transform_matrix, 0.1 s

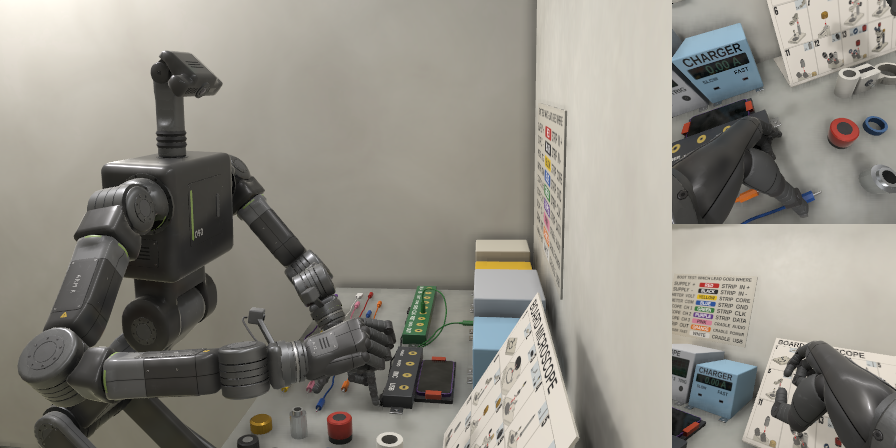R 554 -336 938, 54 64 -54, 71 0 71, 9, tips 18 30 107, 18 64 108, 6 43 74, -10 41 66, -21 39 59. L 443 -175 779, -10 -41 -91, -99 -6 14, 71, tips 15 13 123, 16 -103 124, 7 -43 74, -10 -40 66, -21 -39 59. Base. Camera 755 -1207 1339, -29 94 -21, 96 28 -5
right matrix: -0.453 0.708 0.542 0.554 0.767 0.000 0.641 -0.336 0.454 0.707 -0.543 0.938; gripper: 0.009; thumb: 0.018 0.030 0.107; index: 0.018 0.064 0.108; middle: 0.006 0.043 0.074; ring: -0.010 0.041 0.066; little: -0.021 0.039 0.059
left matrix: 0.109 -0.989 -0.102 0.443 -0.909 -0.058 -0.412 -0.175 0.401 0.138 -0.905 0.779; gripper: 0.071; thumb: 0.015 0.013 0.123; index: 0.016 -0.103 0.124; middle: 0.007 -0.043 0.074; ring: -0.010 -0.040 0.066; little: -0.021 -0.039 0.059
base: 0.000 0.000 0.000

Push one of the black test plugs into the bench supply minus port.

right matrix: -0.453 0.708 0.542 0.554 0.768 0.001 0.641 -0.336 0.453 0.706 -0.544 0.938; middle: 0.006 0.044 0.074
left matrix: 0.109 -0.989 -0.102 0.443 -0.910 -0.058 -0.412 -0.174 0.401 0.138 -0.906 0.779; index: 0.015 -0.106 0.124; middle: 0.006 -0.044 0.074; ring: -0.010 -0.041 0.066
